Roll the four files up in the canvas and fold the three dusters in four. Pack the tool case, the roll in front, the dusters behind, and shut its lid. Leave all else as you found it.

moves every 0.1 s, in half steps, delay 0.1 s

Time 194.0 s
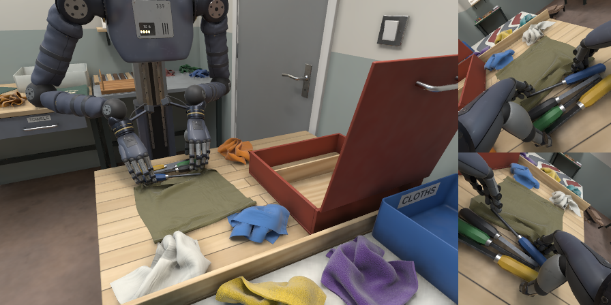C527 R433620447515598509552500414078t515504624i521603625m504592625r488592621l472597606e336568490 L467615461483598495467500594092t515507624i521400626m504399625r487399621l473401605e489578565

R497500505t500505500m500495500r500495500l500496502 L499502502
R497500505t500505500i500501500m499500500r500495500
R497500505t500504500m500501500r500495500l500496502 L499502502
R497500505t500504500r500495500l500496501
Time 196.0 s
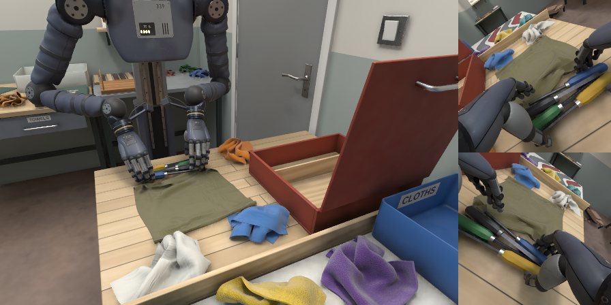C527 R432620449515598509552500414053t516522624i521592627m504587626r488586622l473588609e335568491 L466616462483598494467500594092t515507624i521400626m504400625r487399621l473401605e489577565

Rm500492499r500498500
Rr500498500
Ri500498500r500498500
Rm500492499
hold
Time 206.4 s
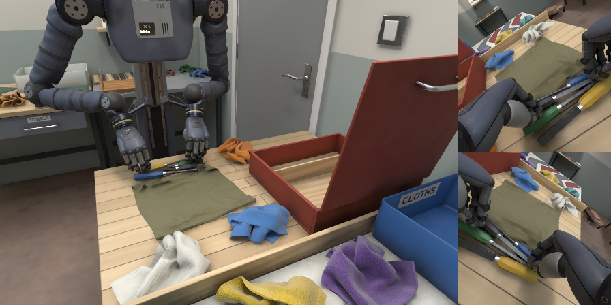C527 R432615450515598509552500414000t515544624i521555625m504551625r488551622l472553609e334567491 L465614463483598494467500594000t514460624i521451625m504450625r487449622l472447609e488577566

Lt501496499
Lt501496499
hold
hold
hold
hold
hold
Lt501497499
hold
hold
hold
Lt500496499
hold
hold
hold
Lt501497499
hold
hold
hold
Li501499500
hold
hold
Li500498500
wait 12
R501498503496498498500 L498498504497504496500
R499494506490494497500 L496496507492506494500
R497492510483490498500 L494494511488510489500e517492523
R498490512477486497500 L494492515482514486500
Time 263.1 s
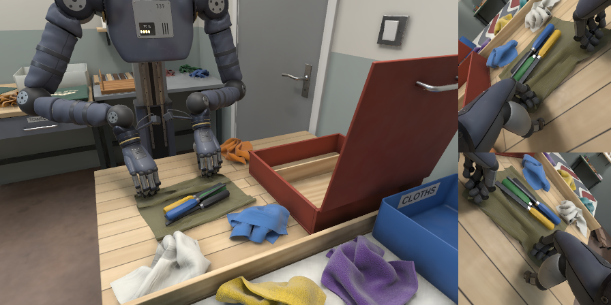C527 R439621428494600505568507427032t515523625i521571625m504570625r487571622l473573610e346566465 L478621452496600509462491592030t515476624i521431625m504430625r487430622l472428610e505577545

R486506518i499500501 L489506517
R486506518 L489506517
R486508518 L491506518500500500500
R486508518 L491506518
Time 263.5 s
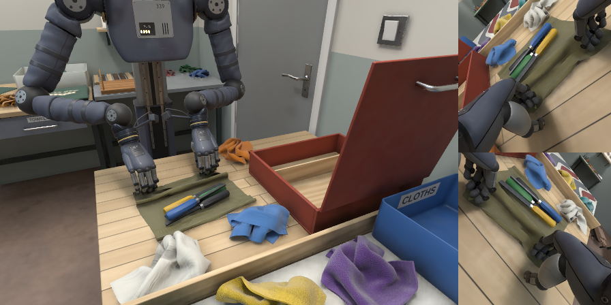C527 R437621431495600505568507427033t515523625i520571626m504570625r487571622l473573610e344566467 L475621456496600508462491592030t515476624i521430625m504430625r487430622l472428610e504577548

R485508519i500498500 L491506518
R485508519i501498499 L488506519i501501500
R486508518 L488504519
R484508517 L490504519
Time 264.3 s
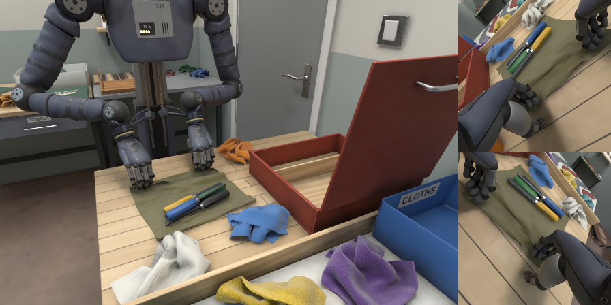C527 R431621439495600505568507427032t515523625i521570625m504570625r487571622l473573610e338565471 L471621463496600507462492592030t515476624i522431625m504431625r487430622l472428610e502577554

R486506518i500499501 L491506518i499500500
R486506518 L490504519
R486508518 L490506519
R486508518 L489506517m500501500
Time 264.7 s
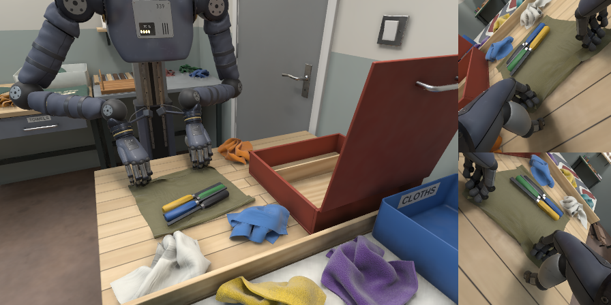C527 R430621441495600505568507427032t515523625i521571626m504570625r487571622l473573610e336564473 L469621466496600507462492592030t515476624i521431625m504430625r487430622l472428610e501577557

R489508512 L493506512
hold
R496508503 Lm500500501
Ri500498499
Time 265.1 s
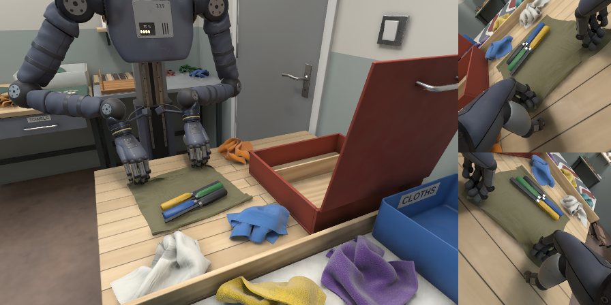C527 R428621443495600505568507427032t515523625i521571626m504570625r487571622l473573610e335563474 L468621468496600507462492592029t515476624i521431625m504431625r487430622l472428610e501577558

Rt500505500i500493499m500496500r500495499l500497500 L499504502t500496500i500504500m500504500r500504500l500504500
R496500503t500506500m500495500r500494499l500490500 L499498502t500495500m500505500r500505500l500505500
R496490503502498501500t500506500i500495500r500494500 L500488500500504500500i500505500m500505500r500505500l500505500
R502480496498496499500t500505500i500496500m500495500r500495500l500495499 L503478495498508499500t500496500i500505500m500505500r500505500l500506500
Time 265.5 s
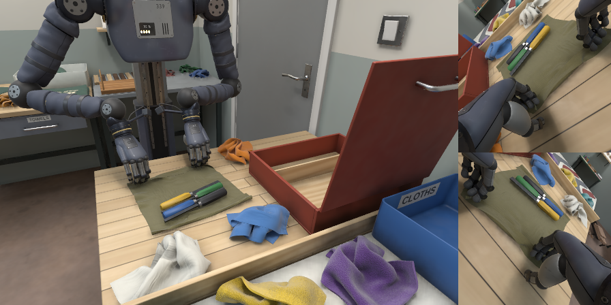C527 R428621444494600505568508427023t515528625i521565625m504567625r487566621l473567610e334563474 L468621468496600508462491592022t515472624i521434625m504435625r487434622l472431610e501577558

R507474490496494498500t500504500i500496500m500495500r500496500l500498499 L505472487496512498500t500496500i500505500r500504500
R516480482497494496500t500504499i500498500m500499500r500495500l500498500 L509480478495514497500t501496499i500502499m500502499r500506500l501506500
R522492475497492496500t501515495i500493498m500497499r500495500l500496500 L512492468494516499500t502485495i500507497m500504498r500506500l501506500
R525498475496492495500t500505499i500498500m500499500r500496500l500496500 L514500465496518500500t500497500i500501500m500501500r500503500l500503500
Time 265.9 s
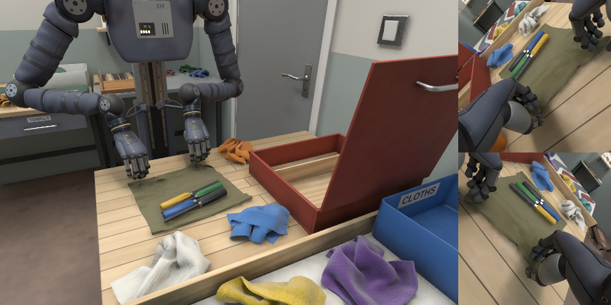C527 R430616441496600503571505430014t515533624i521562625m504563625r487561622l472563609e335563470 L469616465498600505471495596013t515467624i521439625m504439625r487440622l472438610e505577554

R523500474496492495500t501511497i500494499m500496499r500501500l500501500 L512502464496518500500t501491497i500505499m500503499r500503500l500503500
R518508478497494496500t501513495i499493497m500495498r500503500 L510508472496514500500t501487495i500508498m500504499r500496500l500496500
R513520484497496496500t499493502i500502501m500500501 L508518480496510498500t499506502i500498501m500498501
R508522493m500502501 L504522488
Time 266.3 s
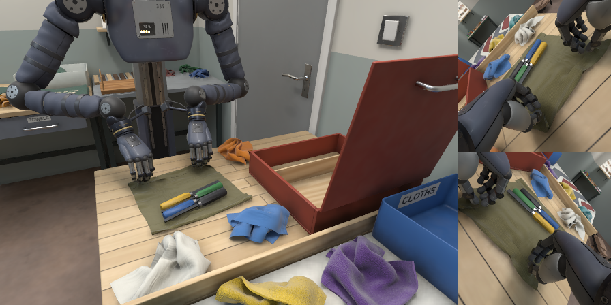C527 R435618435499600500575501434000t516545621i521556624m504558624r487561622l472563609e338563468 L472618457499600502483498599000t516456621i521444624m504443624r487440622l472438610e509576550

R504518497 L502518496i500495502
R500512500 L499510502m500499500
Ri500501500 L499504502
hold
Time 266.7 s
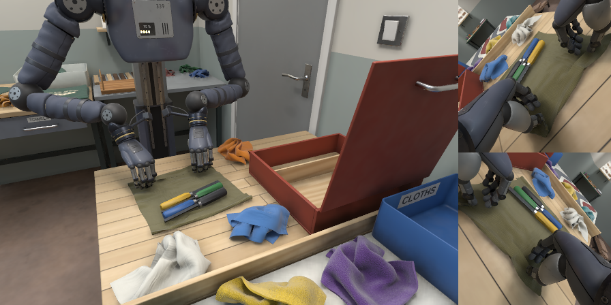C527 R436621435500600500575500434013t515533624i521561626m504561625r487561622l472563609e339564469 L472621457500600502484498599013t515467625i521439626m504439625r487438622l472436610e509576551

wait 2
R500502500 L500502500
R500506500 L500504500
R500508500 L500504500
R500508500 L500504500
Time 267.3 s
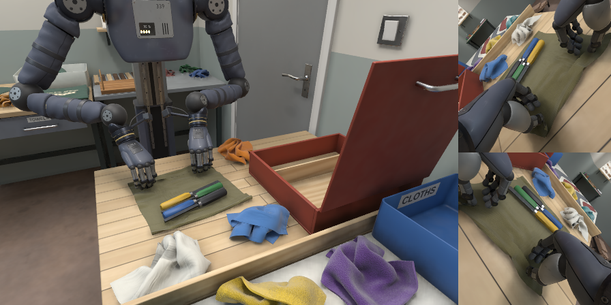C527 R436621435500600500575500434013t515533624i521561625m504561625r487561622l472563609e339564469 L472621457500600502484498599013t515467625i521439626m504439625r487438622l472436610e509576551

R498510499 L500504500
L500504500
R497508501t501500500
L500504500
R498506499 L500506500
hold
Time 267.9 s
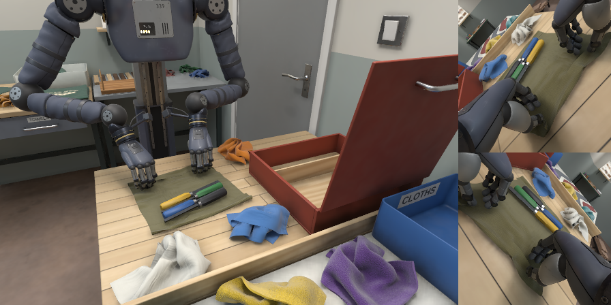C527 R436621435500600500575500434013t515533624i521561625m504561625r487561622l472563609e339564469 L472621457500600501483499599013t515467624i521440625m504439625r487438622l472436610e509576551

Li501499500
Rt501500500
Lt501500499
hold
Rt502495500i500505500m500504500r500504500l500505500 Lt501504500i500495500m500496501r500496500l500496500
R496508503t502485500i500515499m500513500r500513500l500511500 L501504503t501514500i500485500m500487500r500488500l501491500
R495508504t502473499i499526498m500521500r500519500l500518501 L499504506t501525499i500473499m500478500r500480500l498481500
R493506505t502461498i499537497m500528500r500524500l498524499 L499506506t501536498i499464497m500469499r500475500l500476499
R493506505t501454495i499532498m500535499r501520501l499524496 L501506507t501542495i499461495m500463497r501479501l499475496
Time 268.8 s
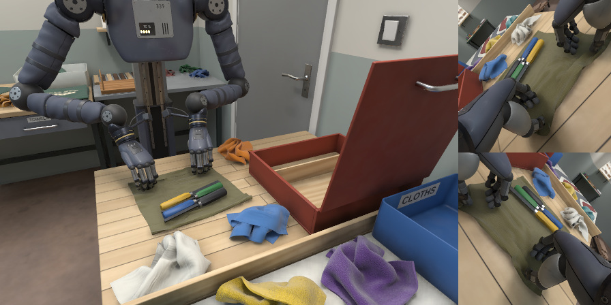C527 R435622435500600500575500434043t516519624i521579624m504575625r487576622l472577610e338564469 L472622458500600501484499599044t516483624i521423625m504425625r487424622l472423610e508576551

R493508505t501456491i500521500m500535497r500524500l501519494 L501506507t500537493i499464493m501462495r500480500l501481494
R493508505t502480496i501508502m500532496r500518499l501513494 L501506507t499517497i500489500m501468494r500486499l501489495
R494508503t498503502i501500502m500521496 L501504507t499497503i500505504m501479496r500489499l500493496
R495504504t497511504 L501502507t499489504m499504503r500493499
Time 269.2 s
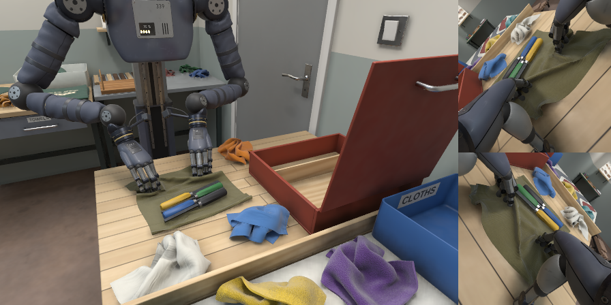C527 R434622436500600499575500434096t519478619i521607624m504615622r487603622l472601604e337564470 L472622459500600501484499599096t516522619i521386621m505382620r487400622l472400605e509576553

R495506506i500496501m500494502r500501500 L499502506t500490504m499514506r500495500
R495506506t499506502m500486504 L498506508t500495502i501506502m499516506r500499500
R495506506t499503501i500495502m500485504 L498506508m500510503
R493508505t500503501 L500508509i501504501m500510502
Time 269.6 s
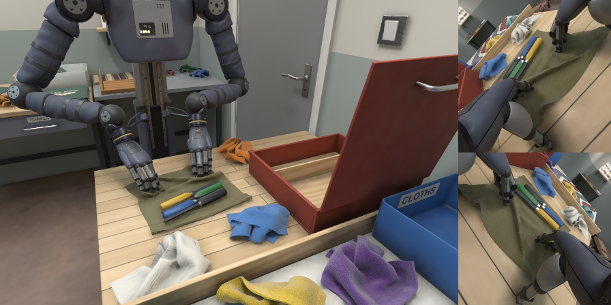C527 R433622437501600499575499434096t515488623i521605624m504611623r487605621l472603603e336563471 L471622460500600500483500599096t515511623i521396625m504389624r487395622l473400605e509575554

R493510505i501496501m500492502 L500508509m500510502
R492510507503500504500i501496501m500492502 L499508511i500502501m500510502
R490510506t500501500m500492502 L499510511m500510502
R489510508m500492502 L499510511
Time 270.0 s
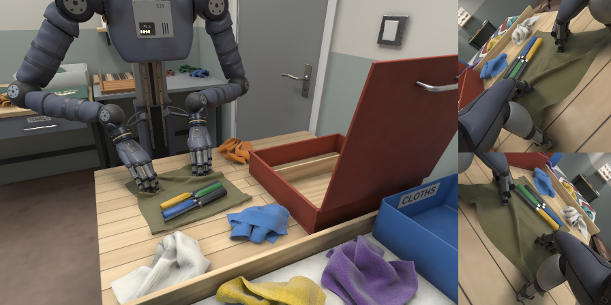C527 R433622438501600499575499434096t515491624i521603625m504608624r487605621l472603603e335563472 L471622461500600500483500599096t515511624i521397625m504393624r488395622l473400605e509575556

R489510508m500491502 L499510511m500510502
R492512507i500499500 L499508511i499500500
R492512507i499500500m500491502 L499508511
R491510509t500499500 L499510511i500499499m500508502
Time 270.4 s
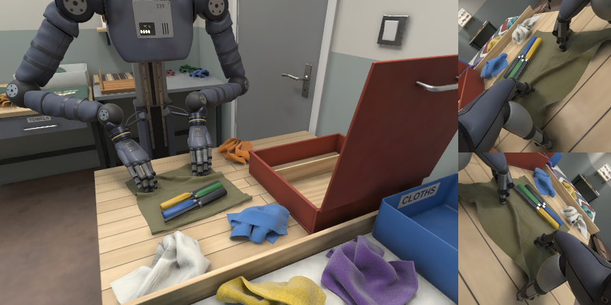C527 R431622439501600498575498434096t515491624i522602625m504607625r487605621l472603603e334563472 L471622463500600499484501599096t515511624i521398625m504396625r487395622l473400605e509575557

R489510508t500499499i499500500m501491502 L499510511
R489510508i500501500m501491502 L499508511i500498499
R491510509m501491502 L499508511i500496499m501508502
R492510507i500502500m500491502 L499510511i500495498
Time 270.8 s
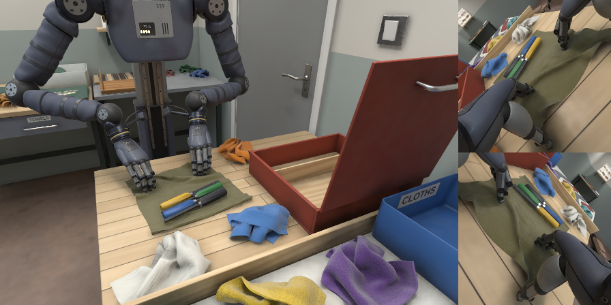C527 R430622440501600498575498434096t515490623i521603625m504605625r487605621l472603603e333562473 L471622464500600499484501599096t515511624i521400626m504397626r487395622l473400605e509575558

R492510507t500499501m500491502 L499508511
R491510509 L499508511i500498499m500506501
R491510509 L499508511m500506501
R489510508m500491501 L499508511
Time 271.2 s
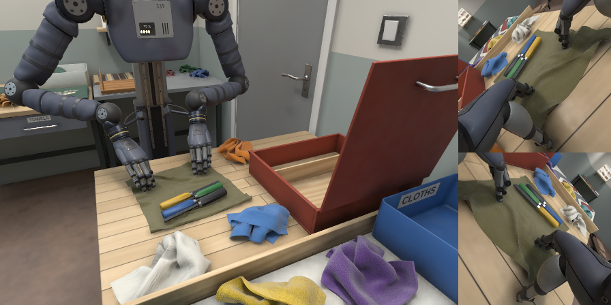C527 R429622441501600498575498434096t515489623i521603625m504605625r487605621l472603603e332561474 L471622466500600499484501599096t515510624i521400626m504397626r487395622l473400605e509574559

R489510508 L500508509m500505501
R491510509 L500508509504500502500m500504501
R492510507m500491501 L499508511
R492510507 Lm500504501
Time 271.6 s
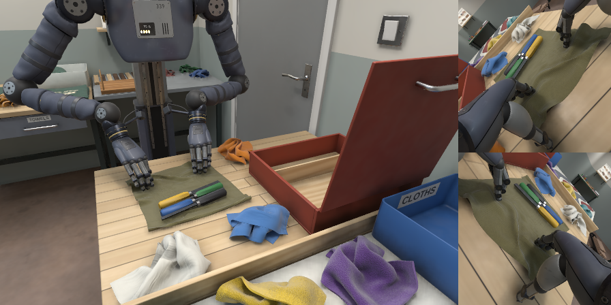C527 R428622442501600498575498434096t515489623i521603625m504604625r487605621l472603603e331561474 L471622467500600499484501599096t515510624i521400626m504397626r487395622l472400604e509574561

L499508506m500504501
Rm500493502
hold
hold
hold
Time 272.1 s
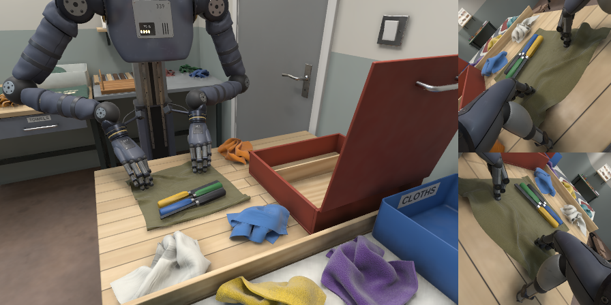C527 R428622442501600498575498434096t515489623i521603625m504603626r487605621l472603603e331561475 L470622468500600499484501599096t515510624i521400626m504396626r487395622l472400604e509574561

Rm501494501 Lm500504500
R495502504 L499498502
R495486504 L499482502
R500466491m500495501 L507464490500496500500
R510448469502504501500m500503499 L522450475498494499500m500498500
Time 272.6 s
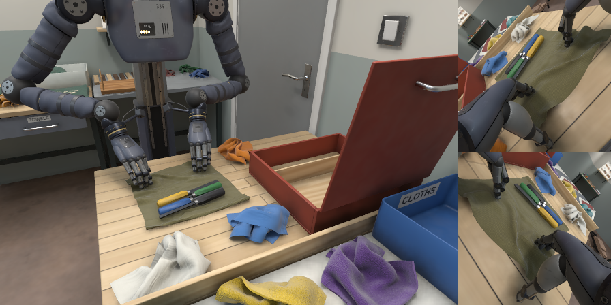C527 R428617441499600500575500434096t515489623i521603625m505598627r487605622l472603603e330560473 L472617467500600500482500598095t515510624i521400626m504400626r488395622l472400604e509574561

R517448450500510500500m499506499 L535450460500492500500m500496500
R524458438500514500500m499506499 L544458446500490500500
R525466432502514501500 L549464442500490500500
R524468429502514501500 L549468442500490500500
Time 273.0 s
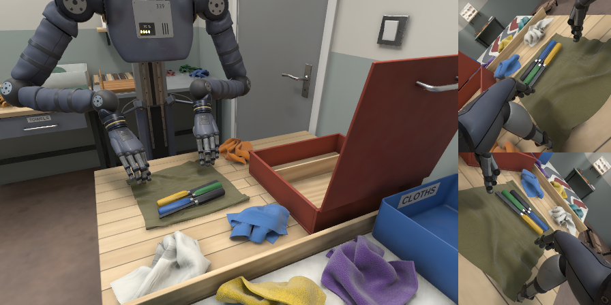C527 R432609429499600500569501428096t515489623i521603625m504604626r487605621l472603603e336561466 L480608457500600500476500597096t515510624i521400626m504396626r488395622l472400604e511575552

R526472430500514500500 L548472439500488500500e514498444
R529480432498512499500 L549480438500488500500
R532490431498512499500 L550490436500488500500
R535498430500512500500 L549498433500490500500
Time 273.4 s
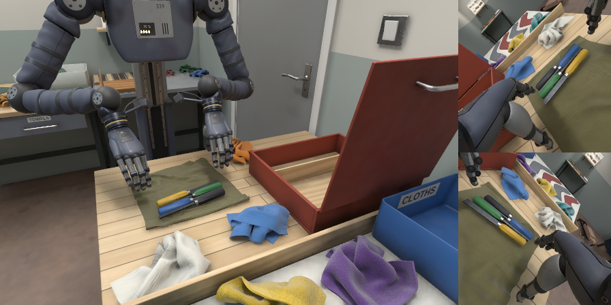C527 R438604415500600500562500422096t515489623i521603625m504604626r487605621l472603603e346563459 L490604444500600500468500595096t515510624i521400626m504396626r487395622l472400604e513574540

R535502430500512500500 L549502433500490500500
R535504430500512500500 L549504433498490499500
R536506431500514500500e556500466 L546506434498488499500
R536510431500514500500 L546510434500488500500
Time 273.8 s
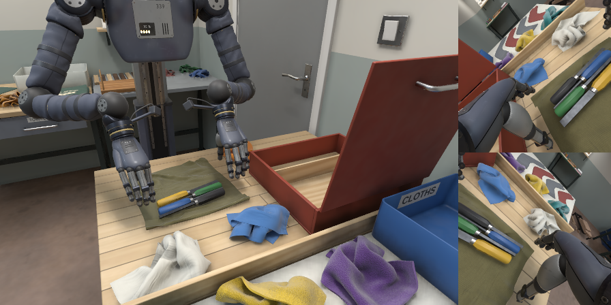C527 R446605400499600501554501416096t515489623i521603625m504604626r487605621l472603603e359564452 L501605429500600500460500592096t515510624i521400626m504396626r487395622l472400604e513573528

R532516440499510502500 L539516444502490501500
R525520457499508502500 L527520458502492501500
R515516476500506500500 L513516475500494500500
R506506492 L505506491
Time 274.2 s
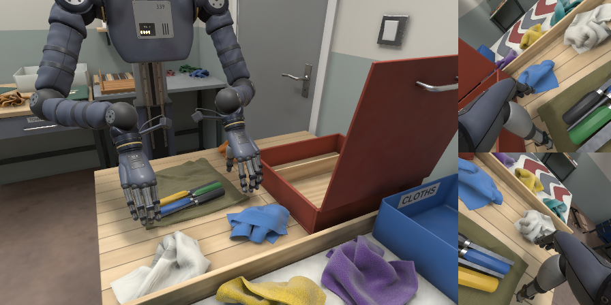C527 R452609389499600502549502413096t515489623i521603625m504604626r487605621l472603603e369564448 L507609419499600501454498589096t515510624i521400626m504396626r488395622l472400604e512571520

hold
L499500502
hold
hold
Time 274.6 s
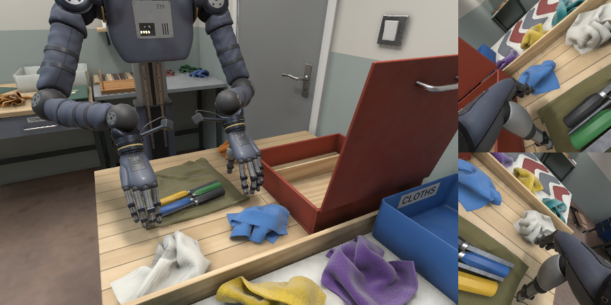C527 R452609389499600502549502413096t515489623i521603625m504604626r487605621l472603603e369564448 L507609420499600501454499589096t515510624i521400626m504396626r488395622l472400604e512571520

hold
hold
L501500503
hold
hold
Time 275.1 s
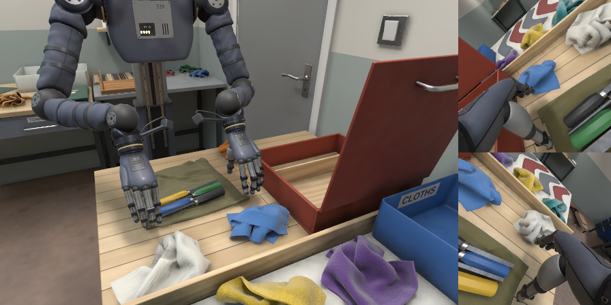C527 R452609389499600502549502413096t515489623i521603625m504604626r487605621l472603603e369564448 L507609420499600501454499589096t515510624i521400626m504396626r487395622l472400604e512571520

hold
R500504500500504500500t500511501i500493500m500492500r500491500l500496503 L501504498t500490501i500504500m500507500r500508500l500508504
R500506500500508500500t500515501i500490500m500489500r500488500l501493504 L502506496t500486501i500508500m500511500r500512500l500511505
R501506503500508500500i500489500m500489500r500488500 L503506495t500487500i500506499m500511499r500512500l500511504
R499506502500508500500t500510500i500490500m500489500r500488500l501493503 L505506496t500490500m500511500r500512500l500512502
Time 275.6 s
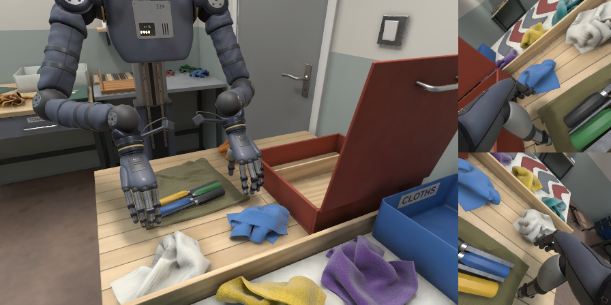C527 R452610390499600502545502411076t515503625i521593626m504594626r487594622l472597606e370565449 L508610419499600501454499589076t516498625i520408627m504405625r488406622l472410609e512571520

R499506502500508500500t500511500i500489500m500488500r500488500l500490503 L505508496t499489500i501505499m500512500r500512500l500512500
R500506500500506500500t500513500i500489500m500488500r500488500l500490502 L505508496t499486500i500510500m500512500r500512500l500510500
R500508500t500511500i500489500m500488500r500488500l500489501 L502506496i500511500m500512500r500512500l500503500
R499508502t500502500i500499500m500499500r500495500l500492500 L502508496t500492500i500510500m500507500r500505500l500502500
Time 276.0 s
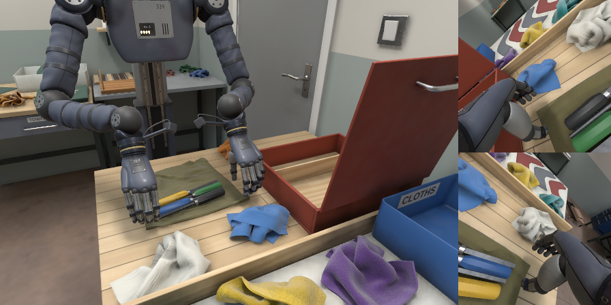C527 R452611390499600502541502409053t515514625i521581626m504582626r487581622l473586609e371566450 L509611418499600501454499589054t515486625i521415626m504418625r488418622l472422609e512571519

R501508503t501513498i500493499m500496499r500495500l500492500 L502508496t500498500i500509500m500505500r500505500
R502508501t500502500i500496500m500496500 L501508498t500498500i500505500m500504500r500503500
R500508500t500499500i500498500m500498500 L503508499m500501500
R500508500t500511498i500493499m500495499l500498500 L503508499t501487498i500506499m500504499
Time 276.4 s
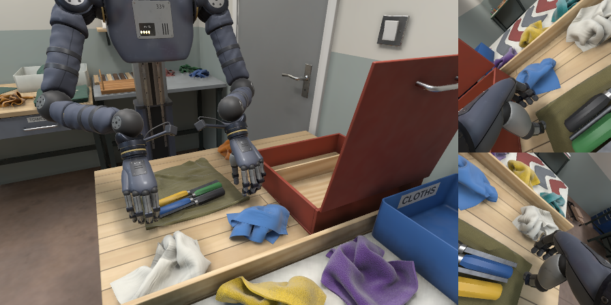C527 R452613390499600502541502409040t515521624i521575625m504576625r487575622l473577609e371566451 L509613418499600501455499589041t515481625i521425626m504425625r488425622l472423609e512571519

R500508500t500499500i500499500m500498500l500499500 L501508498t500499500i500502500m500501500
R500508500 L500508500
R499508502 L500508500
R499508502 L500508500t500503500i500499500
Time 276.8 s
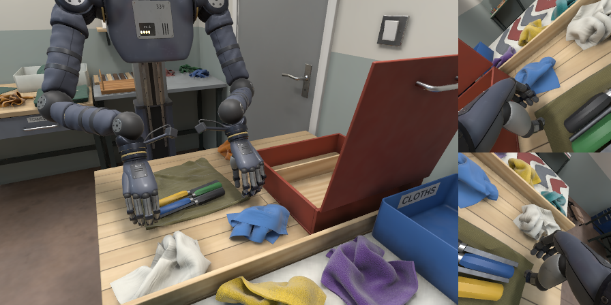C527 R452615390499600502541502409037t515521624i521573625m504574625r487575622l473576609e371567451 L509615418499600501454499589036t515478624i521427626m504426625r488426622l472423609e511571519

hold
hold
hold
R500504500 L500504500
R500508500 L500508500
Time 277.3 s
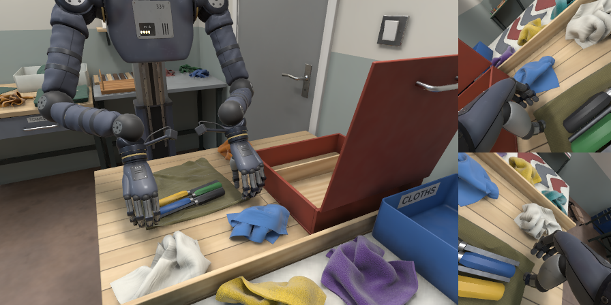C527 R452616390499600502541502409039t515520624i521574625m504574625r487575622l473576609e371567451 L509616417499600501454499589039t515480624i521426626m504426625r488426622l472423609e511571519

R500514500 L499514502
R500516500 L499516502
R500518500 L500518500
R500516500 L500518500e504496497
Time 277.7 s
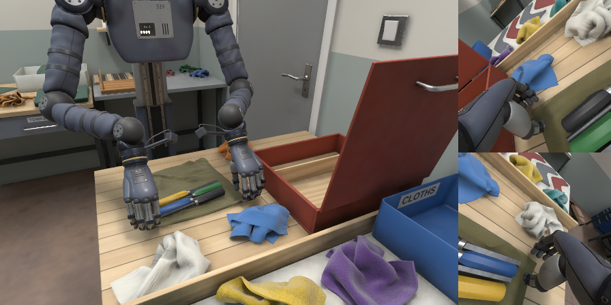C527 R452619390499600502541502409039t515520624i521574625m504574625r487575622l473576609e372567452 L509619418499600501454499589039t515480624i521426626m504426625r488426622l472423609e511572519

R499514502 L500514500e504496497
R500510500 L502508501
R500506500
L500502500
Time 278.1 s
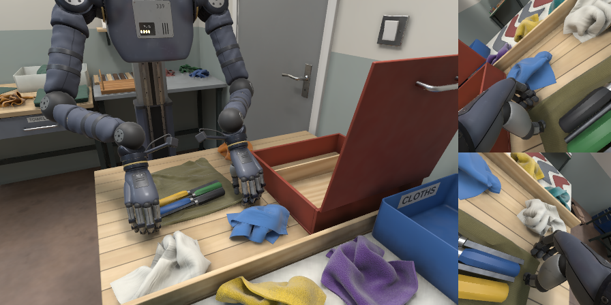C527 R452621390499600502541502409039t515520624i521573625m504574625r487575622l473576609e372567453 L509621418499600501455499589039t515480624i521426626m504426625r488426622l472423609e511571519

hold
Ri501500500
Rt500504500i501496500m500495500r500496500l500495500 L500500500t500496500i500505500m500504500r500504500l500504500
R501500498i500495500r500495500 L501500498t500495500m500505500r500505500l500505500
R502500496t500505500i500495500m500495500r500495500l500494500 L502500496i500506500m500505500r500505500l500505500
